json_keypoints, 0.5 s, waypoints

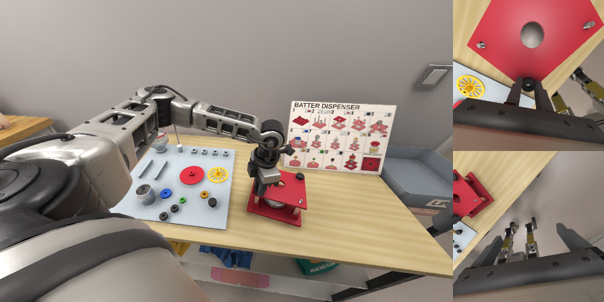R 365 -173 329, 0 0 -100, 0 -100 0, 110. L 417 164 118, 0 0 -100, -65 -76 0, 25. Base. Head 39 39. Camera 107 54 529, 60 49 -63, 63 -78 0
{"right": {"points": [365.3, -172.7, 449.5, 365.3, -107.6, 329.5, 365.3, -237.6, 329.4]}, "left": {"points": [417.3, 164.4, 237.6, 402.2, 147.0, 117.7, 431.4, 181.5, 117.5]}, "base": [0.0, 0.0, 0.000], "head": [0.678, 0.682]}

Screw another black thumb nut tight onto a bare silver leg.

{"right": {"points": [364.9, -172.6, 449.6, 364.9, -107.5, 329.7, 364.9, -237.5, 329.5]}, "left": {"points": [417.3, 163.4, 238.0, 399.3, 167.8, 118.1, 434.6, 159.7, 118.0]}, "head": [0.674, 0.681]}
